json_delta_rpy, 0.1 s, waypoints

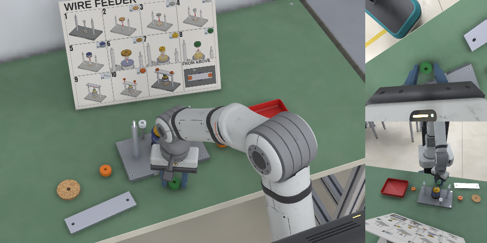R 492 7 869, 0 0 -100, 65 76 0, 38. Camera -191 506 2099, 52 -39 -76, -59 -81 2

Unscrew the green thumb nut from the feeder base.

{"arm": {"position": {"x": 0.1, "y": 0.0, "z": -0.1}, "grip": 0.37}}
